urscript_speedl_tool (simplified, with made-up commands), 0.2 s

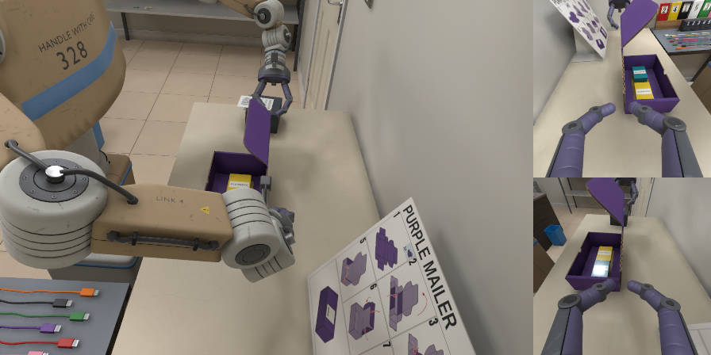R 31 527 502, 4 54 84, 100 -1 -4, 16, tips 0 -18 145, 0 15 145. L 48 527 876, -3 54 -84, -100 2 4, 18, tips 0 18 145, 0 -17 145. Base. Camera 702, 4 66 75, 100 -6 0

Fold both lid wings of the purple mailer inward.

right: speedl(in_tool([0.046, 0.000, 0.070, 0.00, 0.00, 0.00]), a=5)
right: rq_move(239)
right: set_thumb([0.000, 0.008, -0.001])
right: set_index([0.000, 0.003, 0.001])
left: speedl(in_tool([0.044, 0.002, 0.070, 0.00, 0.00, 0.00]), a=5)
left: rq_move(236)
left: set_thumb([0.000, -0.011, -0.001])
left: set_index([0.000, 0.010, -0.001])
set_base([0.000, 0.000, 0.00])
